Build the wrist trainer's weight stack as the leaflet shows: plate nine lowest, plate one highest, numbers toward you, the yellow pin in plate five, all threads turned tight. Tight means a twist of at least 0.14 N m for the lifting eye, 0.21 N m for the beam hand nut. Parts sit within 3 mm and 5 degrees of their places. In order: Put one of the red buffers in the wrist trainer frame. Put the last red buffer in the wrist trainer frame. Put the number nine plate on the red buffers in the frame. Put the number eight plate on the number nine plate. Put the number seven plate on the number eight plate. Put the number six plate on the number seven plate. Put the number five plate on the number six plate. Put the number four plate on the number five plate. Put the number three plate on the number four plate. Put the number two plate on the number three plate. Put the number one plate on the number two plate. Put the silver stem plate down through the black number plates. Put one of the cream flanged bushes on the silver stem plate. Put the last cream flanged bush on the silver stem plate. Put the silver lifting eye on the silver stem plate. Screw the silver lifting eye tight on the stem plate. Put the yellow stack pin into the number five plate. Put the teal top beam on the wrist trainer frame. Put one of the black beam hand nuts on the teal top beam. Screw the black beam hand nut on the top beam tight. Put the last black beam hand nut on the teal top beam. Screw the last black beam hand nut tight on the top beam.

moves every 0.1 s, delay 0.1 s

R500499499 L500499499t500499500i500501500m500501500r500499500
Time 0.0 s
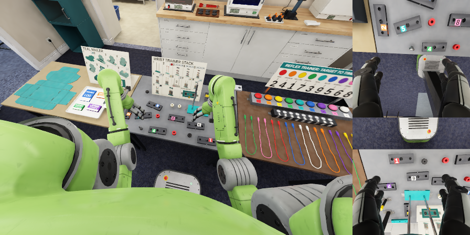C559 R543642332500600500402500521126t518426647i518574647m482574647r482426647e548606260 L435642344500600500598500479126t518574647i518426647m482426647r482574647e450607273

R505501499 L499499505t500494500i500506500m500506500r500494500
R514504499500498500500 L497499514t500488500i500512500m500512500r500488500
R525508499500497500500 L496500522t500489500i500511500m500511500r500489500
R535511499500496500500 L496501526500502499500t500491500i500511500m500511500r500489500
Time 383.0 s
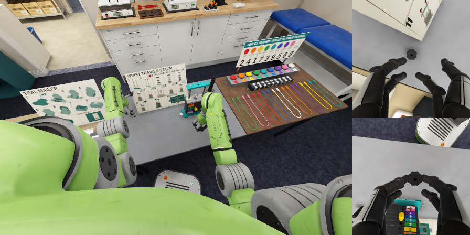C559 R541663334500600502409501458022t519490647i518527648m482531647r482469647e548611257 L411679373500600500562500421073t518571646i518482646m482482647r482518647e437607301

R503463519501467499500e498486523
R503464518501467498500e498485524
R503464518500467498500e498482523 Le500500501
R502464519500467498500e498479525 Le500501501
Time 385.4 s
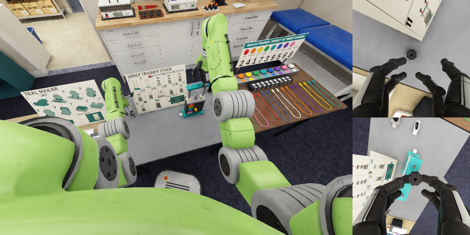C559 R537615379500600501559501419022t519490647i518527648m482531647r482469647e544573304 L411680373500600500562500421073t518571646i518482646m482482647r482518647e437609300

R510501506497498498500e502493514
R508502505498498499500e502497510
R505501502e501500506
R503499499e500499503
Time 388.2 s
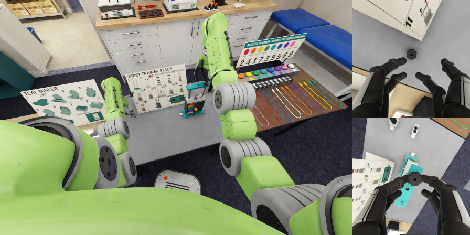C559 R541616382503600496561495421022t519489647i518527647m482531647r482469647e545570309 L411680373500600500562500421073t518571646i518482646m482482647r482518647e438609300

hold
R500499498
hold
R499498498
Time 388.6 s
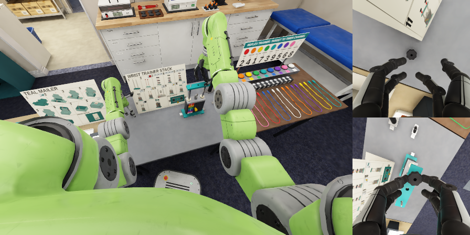C559 R541616382503600496561495421022t519489647i518527647m482531647r482469647e544570309 L411680373500600500562500421073t518571646i518482646m482482647r482518647e438609300

R500498499
R501499499
R502501499
R501502498
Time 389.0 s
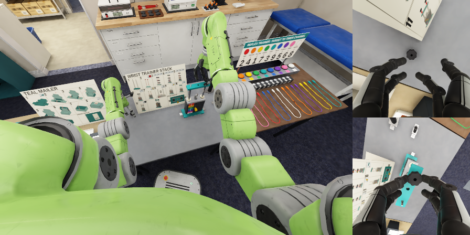C559 R540616382503600496561495421022t519489647i518527647m482531647r482469647e544570309 L411680373500600500562500421073t518571646i518482646m482482647r482518647e438609300

R501502498
R501503498
hold
R501502498
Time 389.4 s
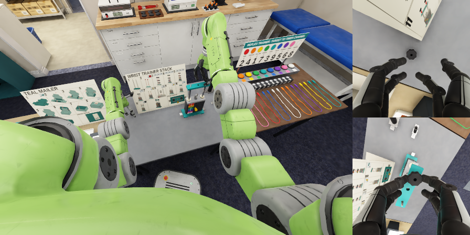C559 R540616383503600496561495421022t519489647i518527647m482531647r482469647e544570310 L411680373500600500562500421073t518571646i518482646m482482647r482518647e438609300

R503501499
hold
R503500498
R502499496
R503500496
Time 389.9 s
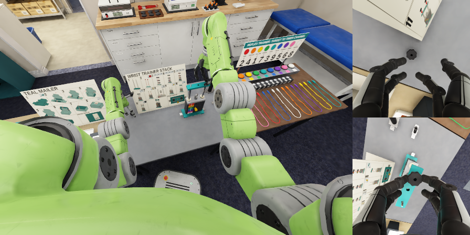C559 R541616383503600496561495421022t519489647i518527647m482531647r482469647e545570310 L411680373500600500562500421073t518571646i518482646m482482647r482518647e438609300

R502499497
R500498497
R501499498
R501501498
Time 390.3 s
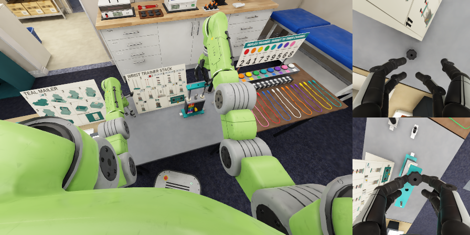C559 R541616382503600496561495421022t519489647i518527647m482531647r482469647e545570309 L411680373500600500562500421073t518571646i518482646m482482647r482518647e437609300

R502502498
R501503498
R501503498
R501502498
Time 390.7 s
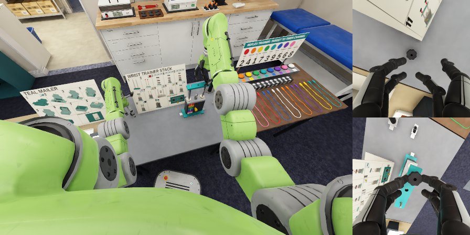C559 R541617382503600496561495421022t519489647i518527647m482531647r482469647e545571309 L411680373500600500562500421073t518571646i518482646m482482647r482518647e438609300

R501501498500500501500
R502502498
R502502498
R501502498500500501500
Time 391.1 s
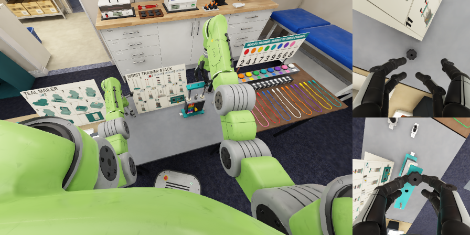C559 R541618382502600495561495421022t519489647i518527647m482531647r482469647e545572309 L411680373500600500562500421073t518571646i518482646m482482647r482518647e438609300

R501502498
R502503498
R502502498
R501503498500501501500
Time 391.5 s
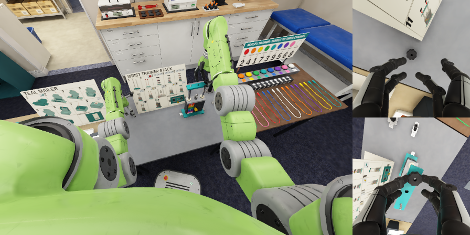C559 R541619382501600495562496421022t519489647i518527647m482531647r482469647e546573309 L411680373500600500562500421073t518571646i518482646m482482647r482518647e438609300

R501504498
hold
hold
R501504498
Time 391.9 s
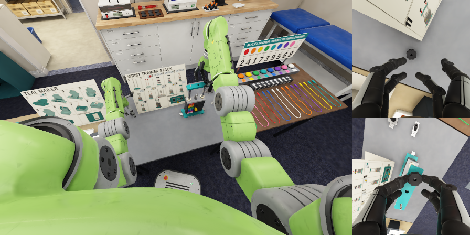C559 R541619382501600496561496421022t519489647i518527647m482531647r482469647e546573309 L411680373500600500562500421073t518571646i518482646m482482647r482518647e438609301

hold
R501504498500500499500
R501503497
hold
R501503498
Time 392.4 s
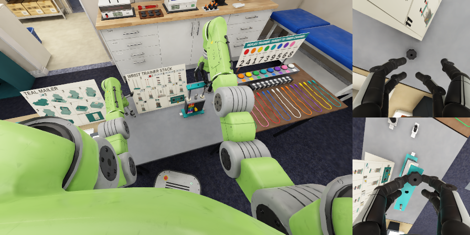C559 R541619382502600496561496421022t519489647i518527647m482531647r482469647e545573309 L411680373500600500562500421073t518571646i518482646m482482647r482518647e438609301

R501499498500500500500
hold
hold
hold
hold
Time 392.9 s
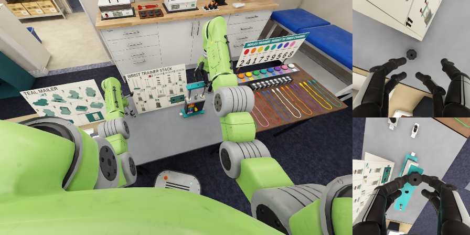C559 R541619382502600496561496421022t519489647i518527647m482531647r482469647e545573308 L411680373500600500562500421073t518571646i518482646m482482647r482518647e438609300

Rt500489500i500503500m500502500r500498500
Rt500489497i500504500
R501500499t500491496i500505500
Rt500490499
Rt500495502i500500499
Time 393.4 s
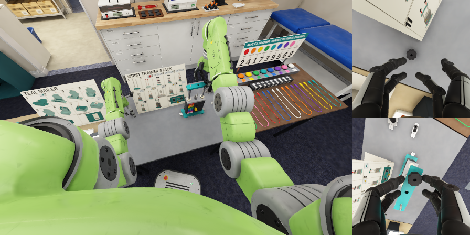C559 R541619382502600496561496421036t519479644i518531647m482533647r482468647e545573308 L411680373500600500562500421073t518571646i518482646m482482647r482518647e437609300

Rt500499503i500498500
Ri500498500
Ri500499500
hold
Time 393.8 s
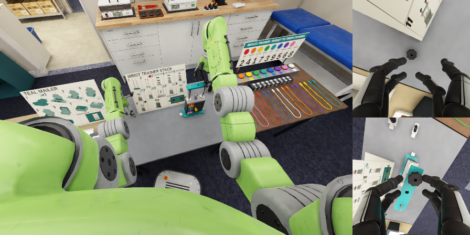C559 R541619382502600496561496421038t519476647i518530647m482533647r482468647e545573308 L411680373500600500562500421073t518571646i518482646m482482647r482518647e438609300

hold
R505498492502501502500
R511498487504502503500
R519498490t499501500
R521499500
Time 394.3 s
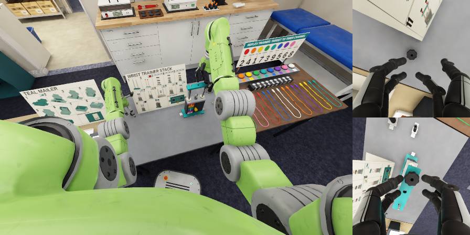C559 R543619379500600499560499420038t519476647i518530647m482533647r482468647e547576305 L411680373500600500562500421073t518571646i518482646m482482647r482518647e438609300

R506500516500500500500t499506499
R486500525t500512497
R470499509t500506499
R467499485t501499500
